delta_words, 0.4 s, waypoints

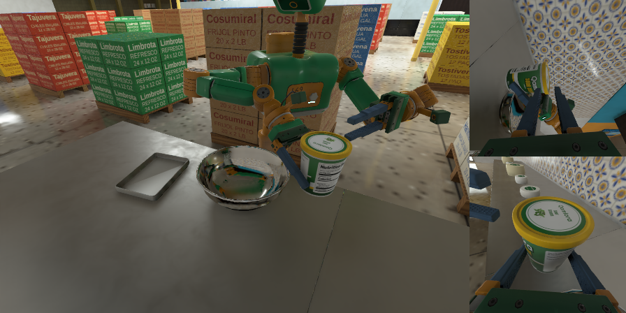R 173 309 397, 46 51 -73, -84 -1 -54, 77. L 244 219 440, -88 10 -46, -9 -99 -4, 27. Camera 1347, -1 54 84, 100 2 0

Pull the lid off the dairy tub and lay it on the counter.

R right 0 tipaway 0 close 10 L left 16 down 9 near 19
